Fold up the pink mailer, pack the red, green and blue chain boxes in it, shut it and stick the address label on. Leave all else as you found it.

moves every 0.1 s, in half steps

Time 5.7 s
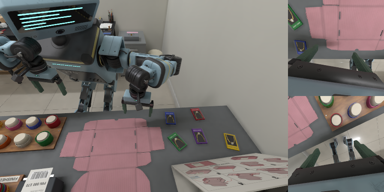C544 R394607363501600501401501512110e316565361 L496622345500600500401500512110e540588405

hold
R500496500 L500496500
R500488500e501500499 L500488500e500490500
R500478500e504494498 L500478500e500480500
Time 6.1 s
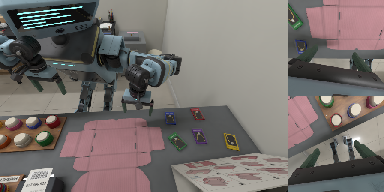C544 R394605363501600501401501512110e317565361 L496620345500600500401500511110e540587405

R500468500e504484501 L500468500e499472501
R501460501e504476501 L500460500e499472499
R501450501e504470504 L500450500e497474494
R500456500499500501500e504472504 L500456500500500500500e498476496
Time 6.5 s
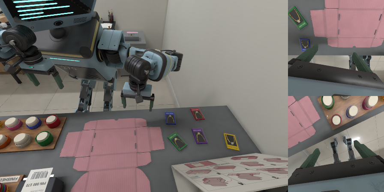C544 R394595363501600500401501512110e317560362 L496611346500600500401500512110e539582404

R500468500e503476503 L500468500e500476500
R500474500e501476501 L500472500e497478500
R500468500e499472504 L500468500e499476499
R500466500e499472504 L500466500e499474499
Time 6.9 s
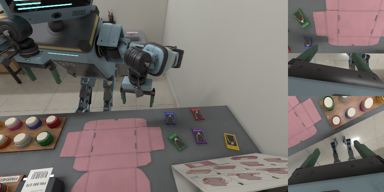C544 R394589363500600500401500512110e318554362 L496605346500600500401500512110e539576404

R500468500e500474503 L500468500e500474500
R500466500e500472503 L500468500e499474499
R500460500e500466506 L500460500e499470499
R500460500e500464506 L500458500497500500500e499470499
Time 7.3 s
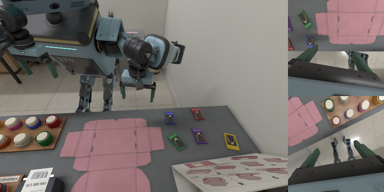C544 R394580363500600500401500512110e318547363 L496596346500600500401500512110e539570403

R500464500499500499500e500470506 L500464500e496476499
R500466500e500470506 L500466500500500500500e497474497
R500464500e500466506 L499464499e497468497
R500460500e502462507 L499460499e499464499
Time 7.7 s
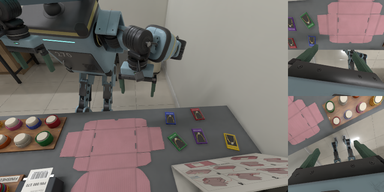C544 R394572363501600499401501512110e318540364 L496588345500600499401500512110e538564403

R500460500e502464507 L500462500e497466500
R500462500e502464507 L501460501e497466500
R500454500e502456510 L501454501e497462500
R499458501e502458510 L500456500e497462500
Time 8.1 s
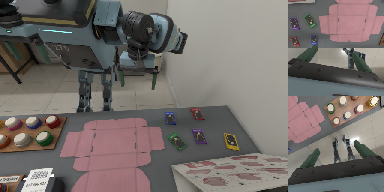C544 R394563363501600499401501512110e319532366 L496578346500600499401500512110e538556403

R499462501e502464510 L500462500e497466500
R500466500e502466510 L500466500e496472502
R500466500e502464513 L500466500e496468502
R500468500e503468514 L500468500e494468503
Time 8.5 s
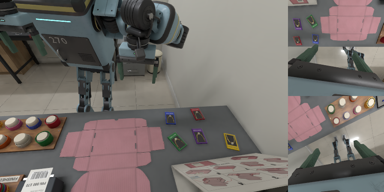C544 R394555363501600499401501512110e319524369 L496571346500600499401500511110e537549403

R499480499501500501500e501476514 L500480500e496472504
R501490499e503490508 L499492499503500500500e496484502
R500504497503500500500e501508501 L500504500e497498497
hold
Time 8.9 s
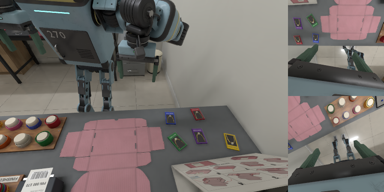C544 R394555362501600501401501512110e319522370 L496570346500600501401500511110e536546403

hold
L500494500
hold
B500501500
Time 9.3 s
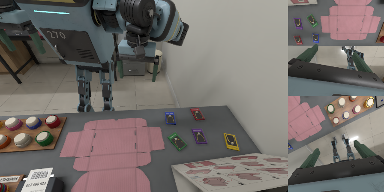C544 R394554363501600501401501512110e319522370 L496569346500600501401500512110e536546403

B498504502
B496509505
B493514509
B491519512
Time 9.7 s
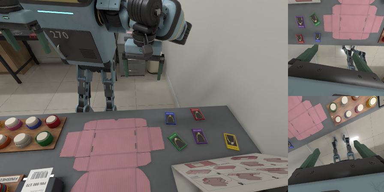C544 R398554363501600501401501511110e324522370 L501569348500600501401500510110e540546406

B489524514
B487528517
B485531519
B484533520
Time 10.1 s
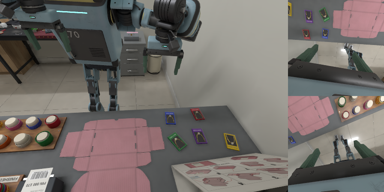C544 R417554368501600501400501505110e340522371 L521569359500600501400500504110e555546417

B483535521
B483536522
B482536522
B483536522
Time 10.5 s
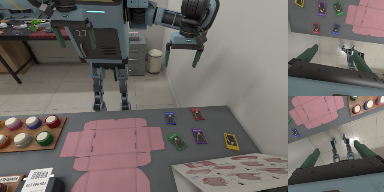C544 R439554376501600501400501498110e362522373 L543569373500600501400500498110e573546433

B483535522
B484533520
B485530518
B487527517
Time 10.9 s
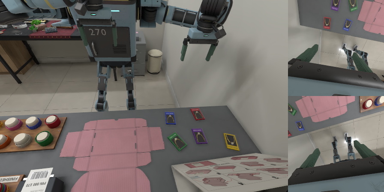C544 R459554384500600501400500492110e382522376 L562569387500600500400500492110e589546449

B489523515
B491519511
B494515508
B496509505
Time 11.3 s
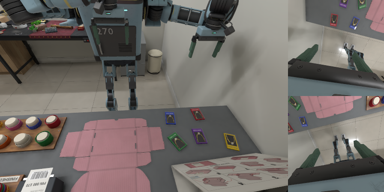C544 R468554388500600501401500489110e394522379 L572569394500600500401500489110e598546459

B498504503
hold
hold
hold
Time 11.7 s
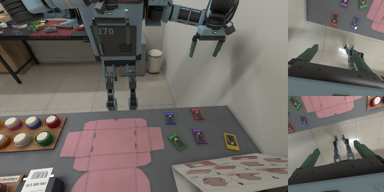C544 R469554388501600501401501489110e395522379 L573569395500600500401500489110e599546460

hold
hold
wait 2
E494501
E472503
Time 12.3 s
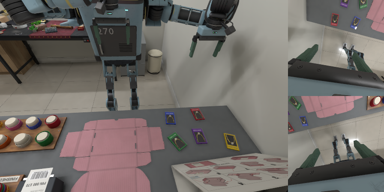C544 R469554389501600501401501489110e395522379 L573569395500600500401500489110e599546460

E440507
E406512
E381515
E369517
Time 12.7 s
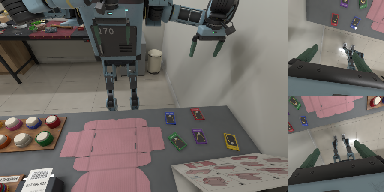C544 R469554389500600501401501489110e395522379 L573569395500600500401500489110e599546460

E374516
E394513
E428509
hold
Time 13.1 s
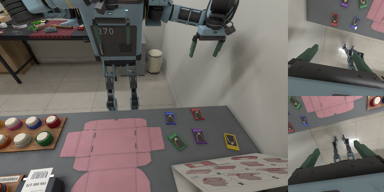C544 R469554389500600501401501489110e395522379 L573569395500600500401500489110e599546460

hold
hold
hold
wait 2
R496506496500500500460 L492504497500500500460
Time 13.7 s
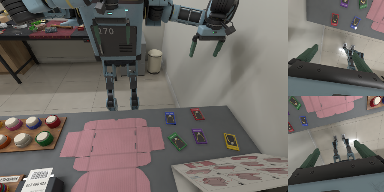C544 R469554389500600501401501489110e395522379 L573569395500600500401500489110e599546460

R479534476e466494500 L458520477e493506471
R457564453e437490503 L420538457e486506442
R444578440e429510502 L399544447e480502427
R443580437e440536499 L397546446e476498423
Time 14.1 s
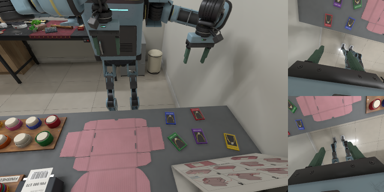C544 R462565380500600501401500489070e385522379 L559576388500600501401500489070e596547450

R446580440e446546500 L401546449e467510420
R448580442 L403548449e459516417
R448576440 L401546449e453514418
R448580442 L399548449e446520420
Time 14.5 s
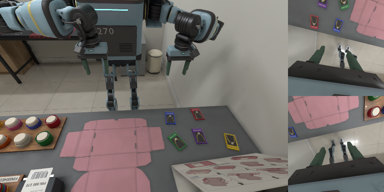C544 R451583367500600501401501489070e374532380 L537586377500600501401500488070e587549432

R452580444 L399546449
R459582449e473554507 L401548449498502500500
R467584454498500498500e481554508 L407550452
R472588459e487548509 L412554454498500502500
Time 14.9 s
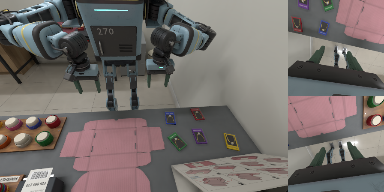C544 R442601356501600501401501489070e368543382 L516597366500600501401501489070e573556416

R480586464498502496500e493542507 L424560455
R489590471498500496500e499544506 L436570461500500504500
R499592476499500494500e507546507 L447578466499500506500
R504586482501500494500e511544507 L459582469499500506500
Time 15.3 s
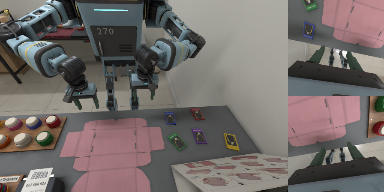C544 R439620349504600501401504490070e368552383 L501611357498600500401498489070e560562408

R503554490500500496500 L473590475499500506500
R500520498 L482590480497500506500
L491556487497500506500
R500498500 L498520496
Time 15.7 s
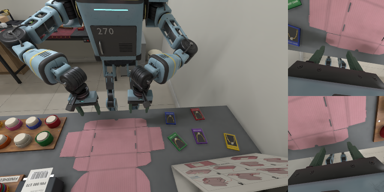C544 R439627348506600501401506490070e369556384 L497628353494600500401494489070e554570408

hold
hold
R481534488 L515534494
R464568476500502500500 L528568487500502500500
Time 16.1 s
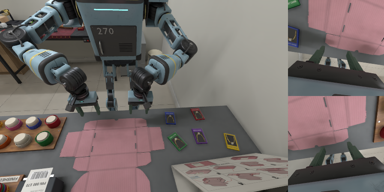C544 R438629347506600501401506490070e368557384 L498631352494600499401494489070e554571409

R466586478 L523586488
R481578486 L511578493
R492566495 L506566499
R500548500e514518502 L502548500
